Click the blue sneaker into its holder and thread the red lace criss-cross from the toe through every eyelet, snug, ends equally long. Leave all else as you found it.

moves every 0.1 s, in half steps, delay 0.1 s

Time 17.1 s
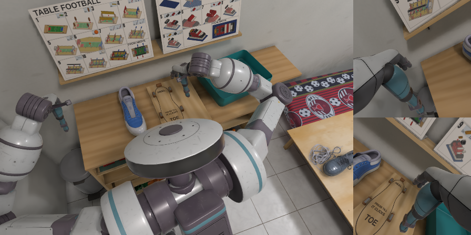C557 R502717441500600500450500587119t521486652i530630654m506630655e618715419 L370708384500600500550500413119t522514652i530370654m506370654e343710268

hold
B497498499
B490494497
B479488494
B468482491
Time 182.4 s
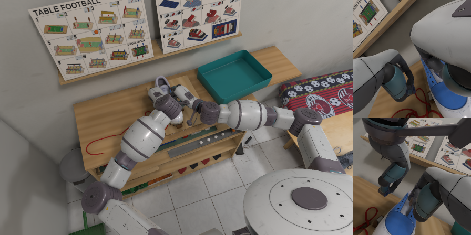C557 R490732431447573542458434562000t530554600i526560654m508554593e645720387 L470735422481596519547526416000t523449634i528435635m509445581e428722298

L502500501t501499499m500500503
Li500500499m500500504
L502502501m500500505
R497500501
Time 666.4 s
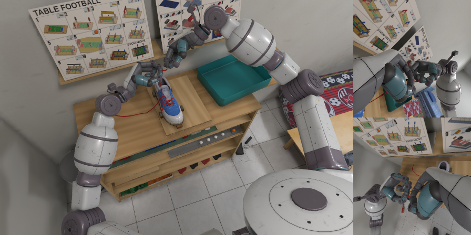C557 R490659411459544420449561560000t524549633i528565636m509556578e622670397 L485661408599497516516505401000t524451633i528436636m509444579e417721276

R497488501541496491500 L509508503512496466500e540578502
R496488499541494493500 L508508503512496466500i503511493
R495492496541490493500e500458494 L508508503512496466500
R494490498541488493500 L508506503512496466500
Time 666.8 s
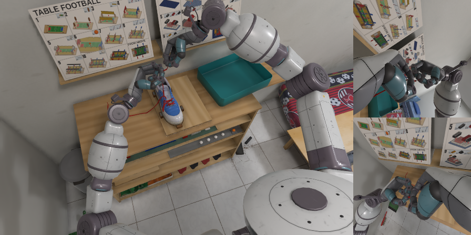C557 R490658411464568436450544574000t524549633i528565636m509556578e622661396 L486662409594472518521509403000t524451633i528436636m509444579e424736276

R494490498541486493500 L510506501512498466500
R493492495539484493500 L509506503512498466500
R491494497537482492500 L509506503512496466500
R491496497536480494500 L509506503512496466500
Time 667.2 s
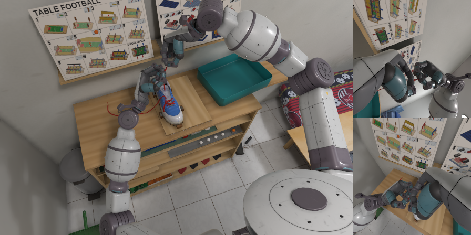C557 R489657412475585455443525578000t524549633i528565636m509556578e621653395 L486662409585450517526512404000t524451633i528436636m509444579e439753279

R491496495536478494500 L509506503512496466500
R491498495534476493500 L509504503512496466500
R491498495532474493500e491478495 L509504503512496466500
R491500497531474492500 L510504501512498466500
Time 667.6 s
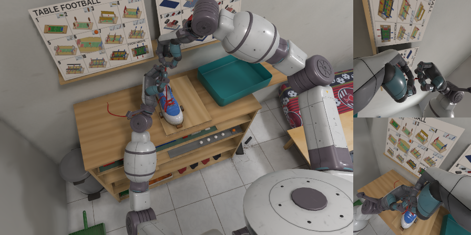C557 R487657412485596475431508572000t524549633i528565636m509556578e619650394 L487662409570430515532513406000t524451633i528436636m509444579e460769284

R491500497529472491500 L510504501512498466500
R491502497524472492500 L509504503511496468500
R494500498517482495500 L507502505507498479500
R498500499 L504500501503500491500
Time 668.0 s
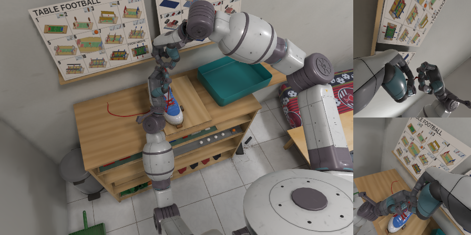C557 R486657412495600492418501558000t524549633i528565636m509556578e616647393 L487662410552415510538512408000t524451633i528436636m509444579e488779291

hold
hold
hold
hold
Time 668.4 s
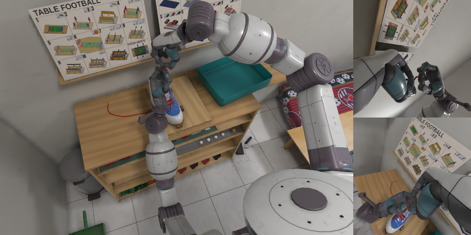C557 R486657412495600493418500557000t524549633i528565636m509556578e616646393 L487662410550414509538512408000t524451633i528436636m509444579e493780292

hold
hold
hold
hold
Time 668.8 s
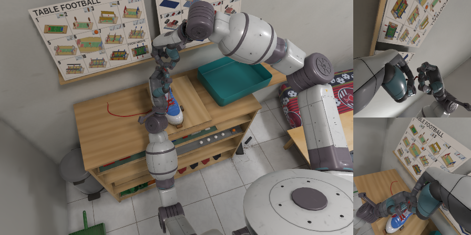C557 R486657412495600493418500557000t524549633i528565636m509556578e616646393 L488662410550414509537512408000t524451633i528436636m509444579e493780292

hold
hold
hold
hold
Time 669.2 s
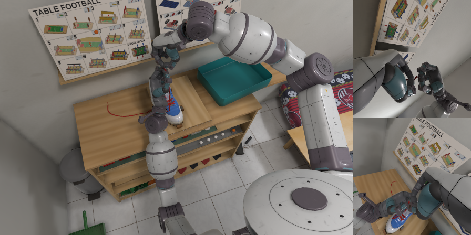C557 R486657412495600493418500557000t524549633i528565636m509556578e616646393 L488662410550414509537512408000t524451633i528436636m509444579e493780292

hold
hold
hold
hold
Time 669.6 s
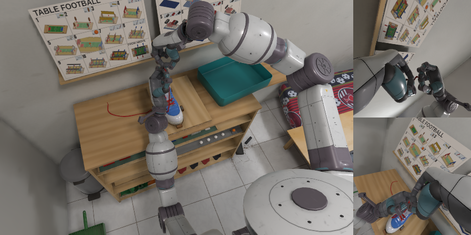C557 R486657412495600493418500557000t524549633i528565636m509556578e616646393 L488662410550414509537512408000t524451633i528436636m509444579e493780292

hold
hold
Lt502491495i502509494
Lt501497497i501502497m500501505
